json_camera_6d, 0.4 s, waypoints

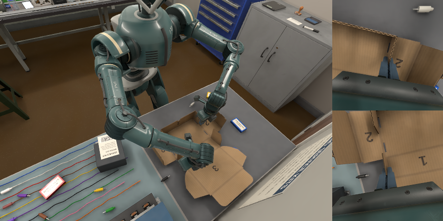R 79 230 788, -25 38 89, 82 -40 41, 2. L 193 63 945, -14 54 83, 82 -41 40, 2. Base. Camera 813, 9 -60 -79
{"right": {"position": [0.079, 0.230, 0.788], "rotation": [-0.515, -0.831, 0.210, 0.819, -0.405, 0.407], "gripper": 0.002}, "left": {"position": [0.193, 0.063, 0.945], "rotation": [-0.556, -0.737, 0.384, 0.819, -0.408, 0.404], "gripper": 0.002}, "base": [0.000, 0.000, 0.000]}

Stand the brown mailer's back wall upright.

{"right": {"position": [0.063, 0.207, 0.792], "rotation": [-0.577, -0.557, 0.597, 0.817, -0.405, 0.411], "gripper": 0.000}, "left": {"position": [0.189, 0.064, 0.954], "rotation": [-0.554, -0.742, 0.378, 0.820, -0.409, 0.400], "gripper": 0.003}, "base": [0.000, 0.000, 0.000]}
